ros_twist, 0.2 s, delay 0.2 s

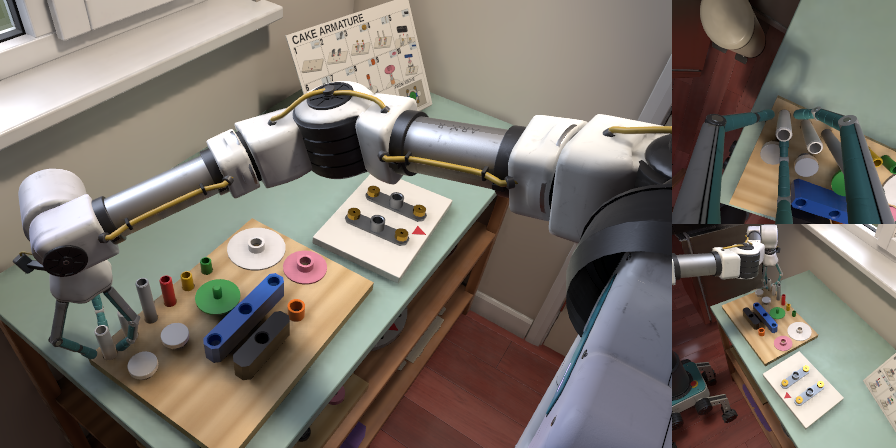R 649 45 55, 0 1 -100, -4 -100 -1, 34, tips 0 -24 200, 20 12 199, -20 12 199. Base. Camera 86 277 830, 39 -62 -69, -81 -58 7

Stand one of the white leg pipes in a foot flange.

twist: {linear: {x: 0.000, y: 0.000, z: 0.000}, angular: {x: 0.00, y: 0.00, z: 0.00}}
gripper: {position: 0.022}
thumb: {thumb_x: 0.000, thumb_y: 0.023, thumb_z: 0.000}
index: {index_x: -0.018, index_y: -0.011, index_z: 0.000}
middle: {middle_x: 0.018, middle_y: -0.011, middle_z: 0.000}
cmd_vel: {linear: {x: 0.000, y: 0.000}, angular: {z: 0.00}}
